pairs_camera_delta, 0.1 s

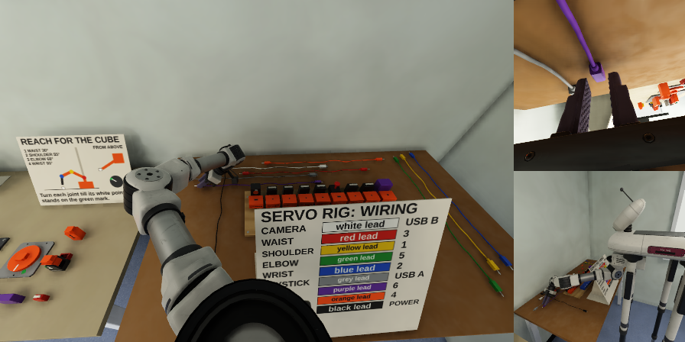R -241 51 852, -71 50 50, 2 72 -69, 21. Base. Camera 1476, 0 -69 -72

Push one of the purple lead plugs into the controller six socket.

position x=+0 y=+3 z=+3 rotation rx=+0.0 ry=+0.1 rz=-0.1 | base forward=+0 left=+0 turn_left=+0.0
